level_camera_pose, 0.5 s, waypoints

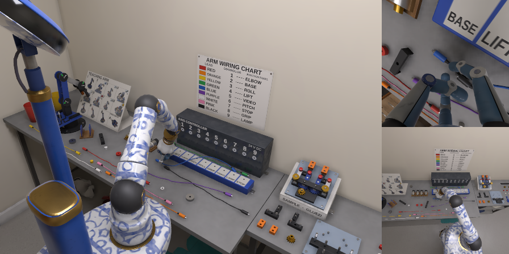R -148 1001 1281, -29 93 22, 73 36 -57, 23, tips 0 28 102, 14 8 147, -13 8 146. Base. Camera 1841, 0 53 85, 100 -1 0
R463750570471593522573536443023t500500500i500500500m500500500 B500500500

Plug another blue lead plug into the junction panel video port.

R461758573472593523571536440024m500500501
